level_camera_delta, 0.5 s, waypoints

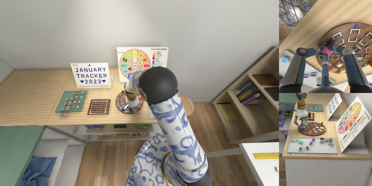R -47 706 348, 0 100 0, -38 0 92, 16, tips 0 -15 145, 15 7 146, -15 8 146. Base. Camera 746, 0 82 57, 100 0 0

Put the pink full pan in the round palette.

R498509500500504500485t500503499i490496495m510497496 B500500500
